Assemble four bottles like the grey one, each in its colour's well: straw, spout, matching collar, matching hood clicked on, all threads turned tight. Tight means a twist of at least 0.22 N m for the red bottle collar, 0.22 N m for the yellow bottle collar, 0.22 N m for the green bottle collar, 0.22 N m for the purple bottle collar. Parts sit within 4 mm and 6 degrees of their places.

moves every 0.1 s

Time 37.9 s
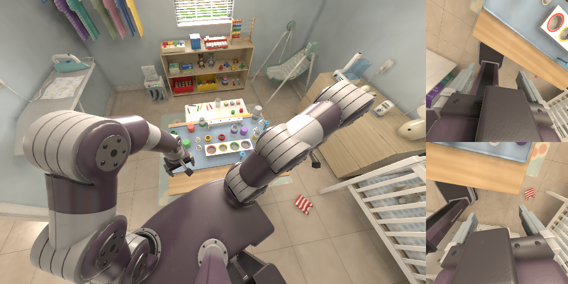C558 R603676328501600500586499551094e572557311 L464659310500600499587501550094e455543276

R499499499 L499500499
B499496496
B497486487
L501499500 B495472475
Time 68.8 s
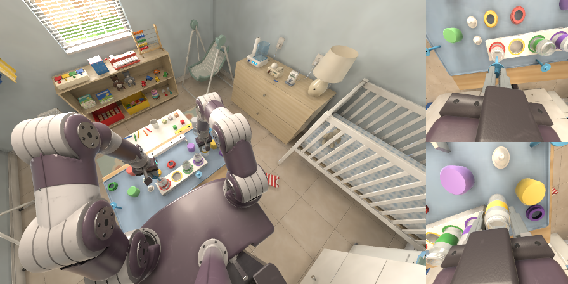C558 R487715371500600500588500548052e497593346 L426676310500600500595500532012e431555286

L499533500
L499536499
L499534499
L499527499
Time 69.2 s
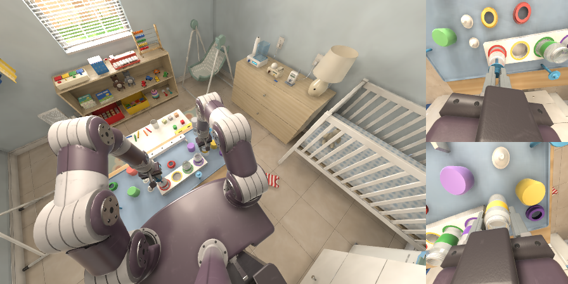C558 R487715371500600500588500548052e497593346 L425691310500600500595500532012e429566294

L500520499
L500515499
L500511499
L499506499
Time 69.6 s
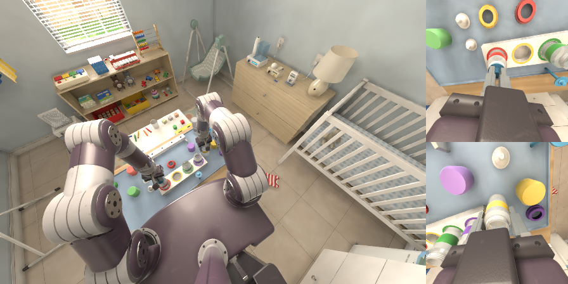C558 R487715371500600500588500548052e497593346 L425698310500600500595500532012e428572297

hold
hold
hold
R499489499 L500502499
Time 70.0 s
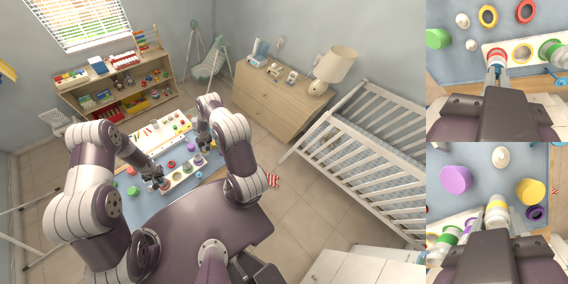C558 R487715371500600500588500548052e497593346 L425698310500600500595500532012e428573298

R499478499 L499501499500500500514
R498465498500499500500 L499501499
R497455496500498500500
R494449493500493500500
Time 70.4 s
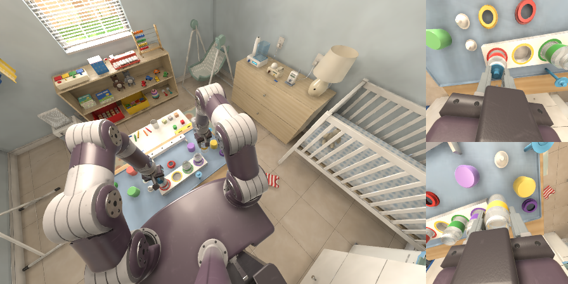C558 R486701370500600501587500549052e498581342 L425699310500600500595500532026e428573297

R491447490499488500500 L499497498
R486450483499485499500 L497490498
R480455478499485499500 L494483498
R474462471499485500500 L482485496500500500503
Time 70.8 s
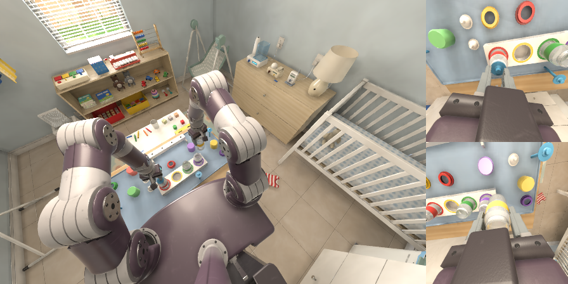C558 R479679363500600500575500567052e498564331 L424694310500600500595500532026e428569295

R470471465499484500500 L469493493
R466482461500484500500 L459507490
R463491459500484500500 L454521489
R463499458499485500500 L459533491
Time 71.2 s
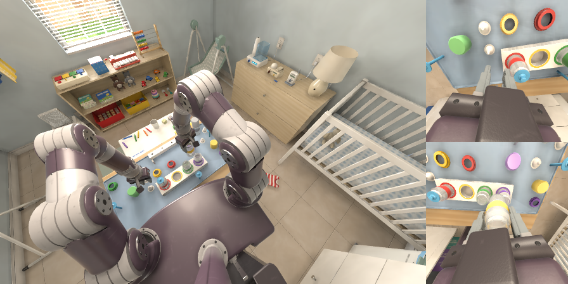C558 R465672347500600501557499582052e492557320 L407699306500600500595500532029e416572293

R463505459499485500500 L468539493
R464511460499484500500 L481536495
R465516460499484500500 L491528497
R468524463499484500500 L497515499
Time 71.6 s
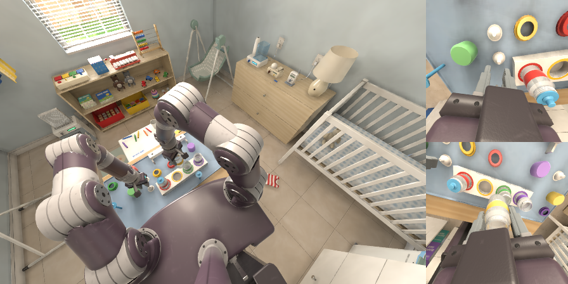C558 R451677331501600501538499593052e482559311 L401712305500600500595500532029e407585295

R471532467499485501500
R478540475499487501500
R485543484499489501500
R492538492500493501500 L500501500
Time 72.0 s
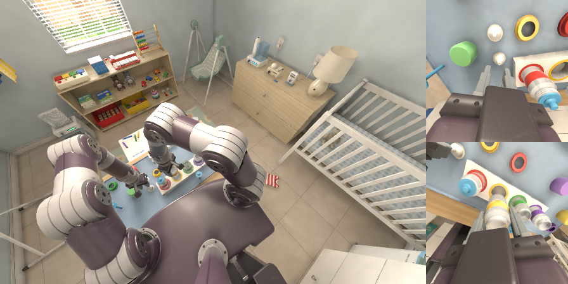C558 R443694322501600500521500598052e471572309 L401712305500600500595500532029e407586295

R496528497
R498516499
hold
hold
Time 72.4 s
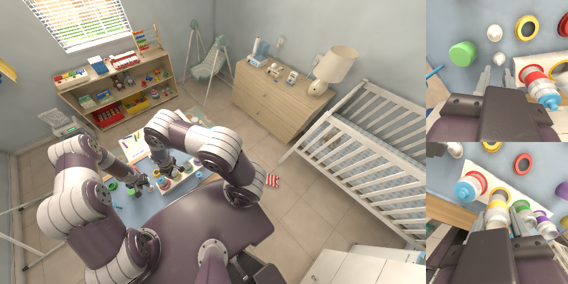C558 R442699322500600500520500598052e468578309 L401713305500600500595500532029e407587295

hold
hold
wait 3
R499504504 L501506501
R498509508 L502514502
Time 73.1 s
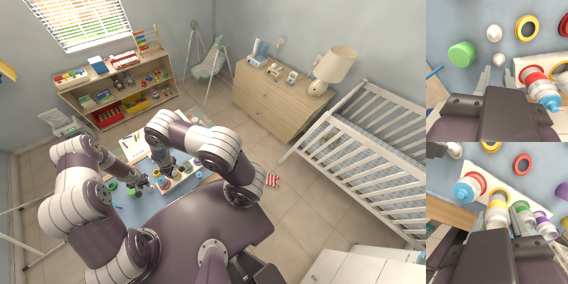C558 R442700323500600500520500598052e467578310 L401714305500600500595500532029e407587296

R498515508 L503522502
R498517504 L502525501
R499517501500500500500 L501522500
R499515500 L500515499
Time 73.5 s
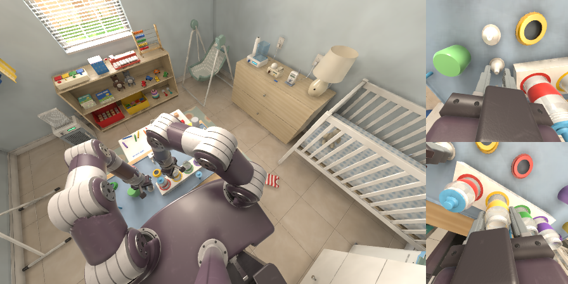C558 R442708324500600500520500598052e466585312 L402724306500600500595500532029e407597297

R499514499 L500508499
R500513499
R500508499
hold
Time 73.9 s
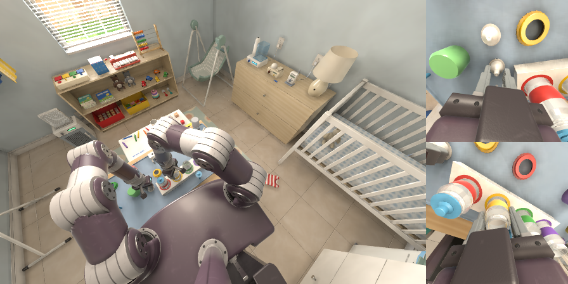C558 R442711325500600500520500598052e464589313 L402725306500600500595500532029e406599298

L500500500500500500481
L499500500
hold
hold
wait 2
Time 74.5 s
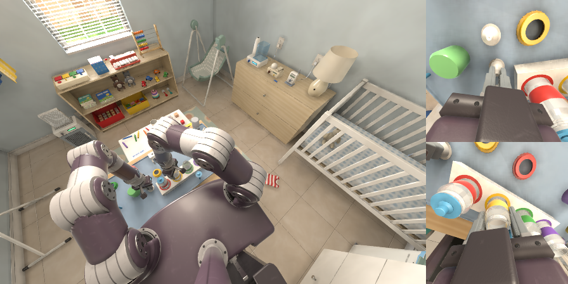C558 R442711325500600500520500598052e464589313 L402725306500600500595500532011e406599298

hold
hold
L499500501
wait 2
L500500500
hold
R500502500e498502500 Le502501496
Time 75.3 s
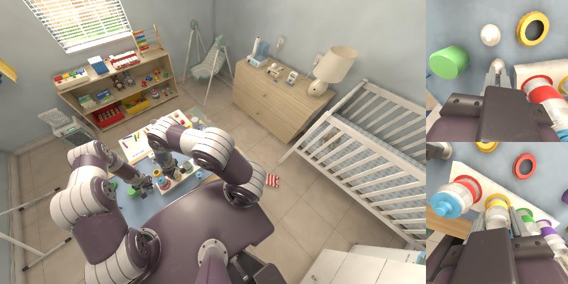C558 R442711325500600500520500598052e464589313 L402725306500600500595500532011e406599298

R500501500e499500501
R500500500500500500514e500500500
Re500500500
hold
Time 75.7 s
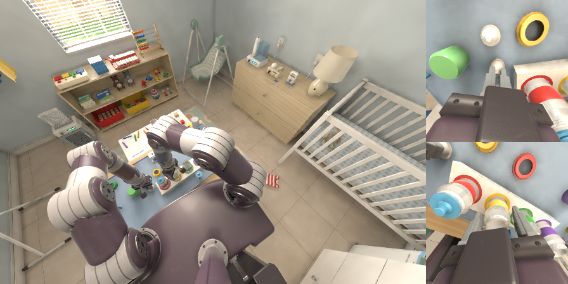C558 R442711325500600500520500598066e464588313 L402725306500600500595500532011e407598297

hold
R499498499 L499498499
R499490499 L500489499
R500481499 L500478500
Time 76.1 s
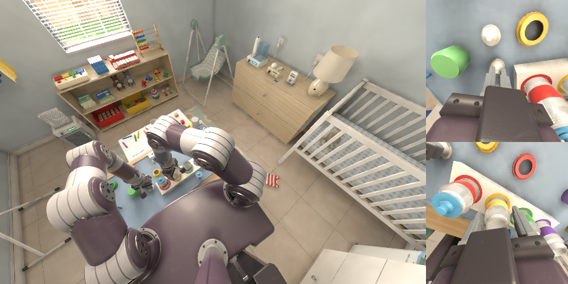C558 R442709324500600500520500598066e465587312 L402723306500600500595500532011e407597297

R505473499 L501464500
R511470498500500499462 L503455500
R525473497 L508448501
R539480496 L513447501
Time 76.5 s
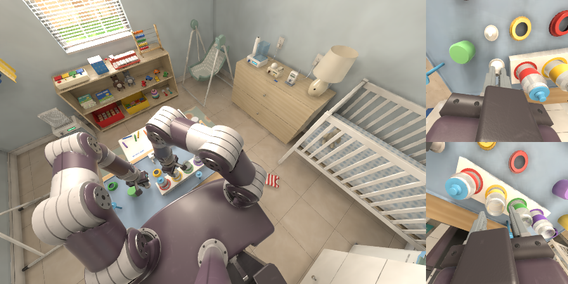C558 R447698324500600500520500598036e470576311 L404705306500600500595500532011e411580293

R549487495 L522450503
R552492495 L531455505
R551497495 L538465506
R547500495e526495504 L541474506e531476500
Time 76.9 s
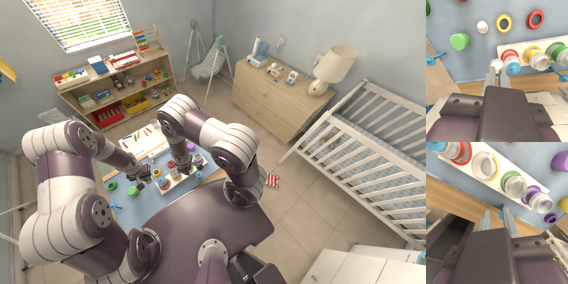C558 R468694322500600500520500598028e480568313 L416686308499600500595501532011e423563288

R535504496e522501502 L534487505
R522506497e516505500 L523497504e512497503
R510505498e508505501 L511502501
R502501500e503502501
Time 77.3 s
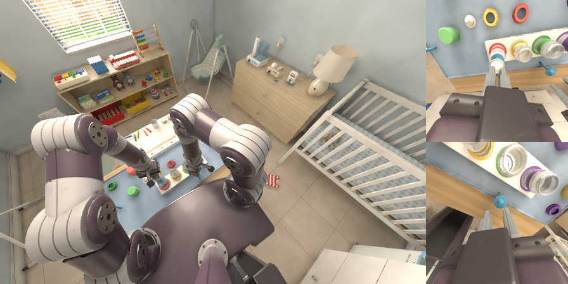C558 R478695320500600500520500598028e486569313 L426683309499600500595501532011e430559289

Re501501501 L500501500500500499500
hold
hold
hold
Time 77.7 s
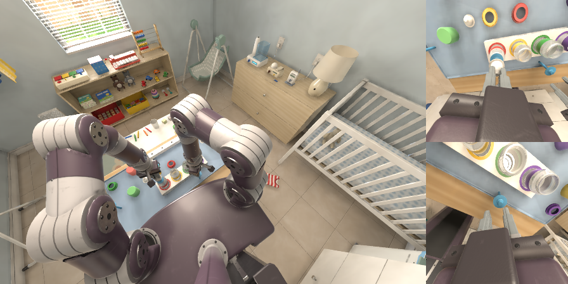C558 R479695321500600500520500598028e486569314 L426683310500600500595500532011e430559290

hold
L499500499
hold
L499500499
L499500499
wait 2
R499507502 L499507499
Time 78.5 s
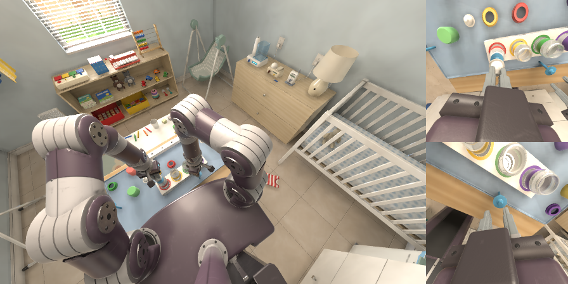C558 R479696321500600500520500598028e486569314 L426683309500600500595500532011e430559290

R498514504e487513514 L499514499e499506505
R498521505e482519519 L499518500e497514510
R498525505e484523518 L499517500
R499522504e489522512 L499515500
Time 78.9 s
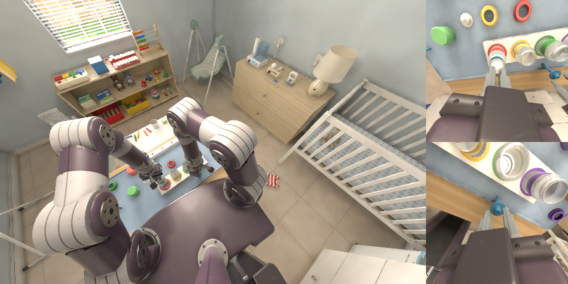C558 R478706323501600499520500598028e481577320 L426691309500600500595500532011e430565293

R500516501 L500511499
R499508499 L499505499
L499502498
hold
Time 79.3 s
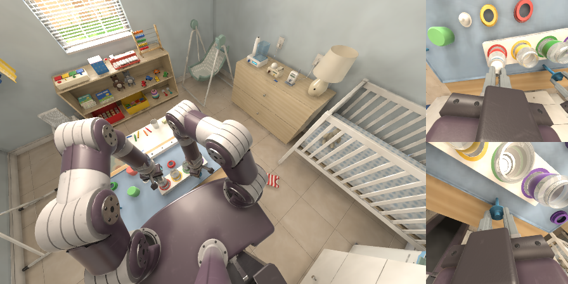C558 R478708323500600500520500598028e479581322 L426693309500600500595500532011e429567295

hold
hold
R500499500500500500482
hold
hold
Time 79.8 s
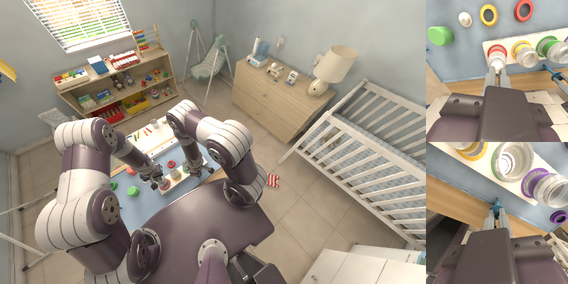C558 R478708323500600500520500598012e479581322 L426693309500600500595500532011e429567294

R499500499
hold
R499500499500500500497
R499500500500500500507
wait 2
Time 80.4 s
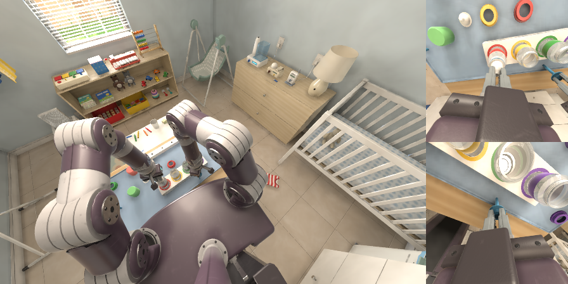C558 R478708323500600500520500598012e479581322 L426693309500600500595500532011e429567294

hold
hold
hold
hold
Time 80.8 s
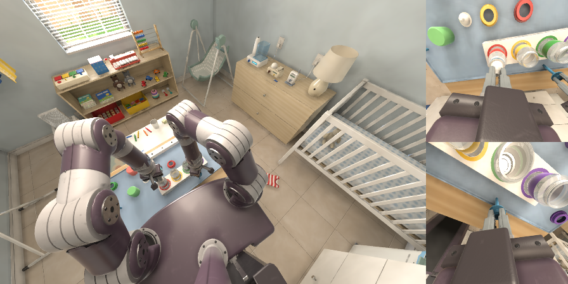C558 R478708323500600500520500598012e479581322 L426693309500600500595500532011e429567294

hold
hold
R499491500 L499500500500500500514
R497481500
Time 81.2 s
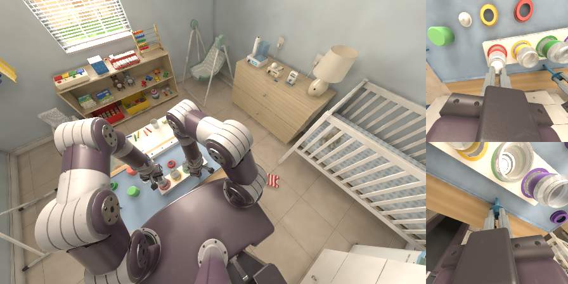C558 R478707323500600500520500598012e479580321 L426693309500600500595500532025e429567294

R491469500e502471493 Le500500499
R485462499 L499498499
R477459500 L498490499
R470460500 L494481497
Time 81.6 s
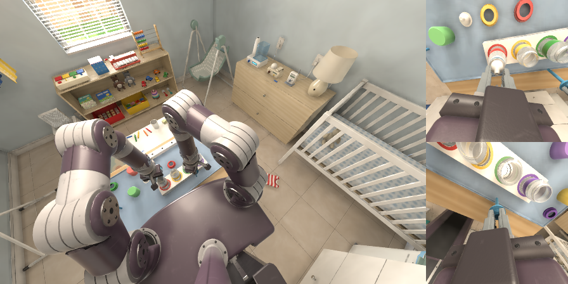C558 R473693323500600500520500598012e481567316 L426692309500600500595500532025e429567293

R464462500 L482476491500500500503
R460465500 L468478483
R457468501 L457487478
R456472501 L451496474
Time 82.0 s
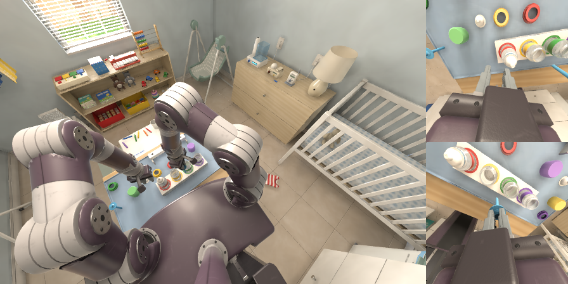C558 R457678324500600501520499598012e481557309 L415684303500600500595500532028e422560285

R460479501499500501500 L448503473
R466487501 L448508473
R476498501 L448511473
R487507500 L448512472
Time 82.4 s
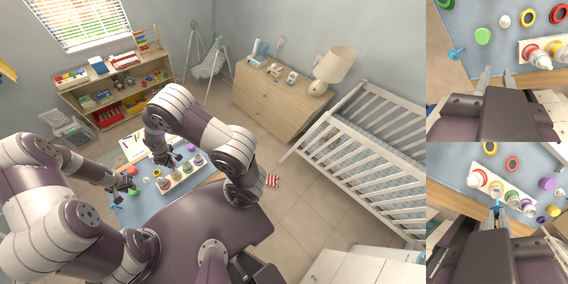C558 R443672325500600500520500598012e478557307 L394686293501600501595499532028e406562278

R495508500 L449512473
L450513473
L451514473
L454514475
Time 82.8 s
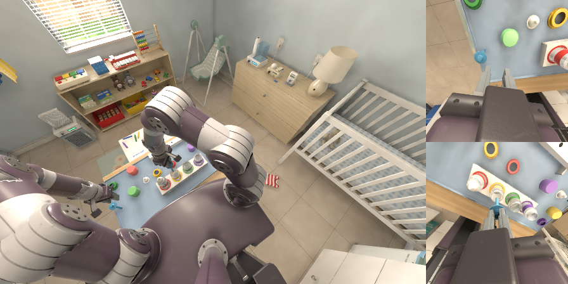C558 R442675325499600500520500598012e476559307 L376691283501600501595498532028e392569269

L464514481
L476513488
L488508494
L496503498
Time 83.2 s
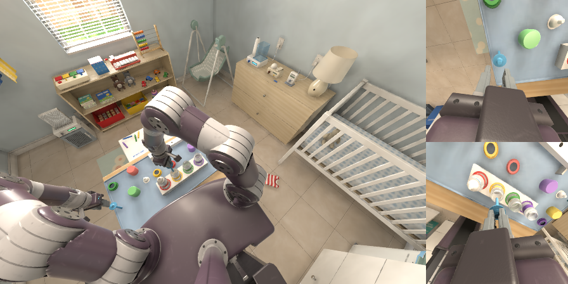C558 R442674325500600500520500598012e477559308 L363696277501600501595499532028e386574265

hold
hold
hold
hold
hold
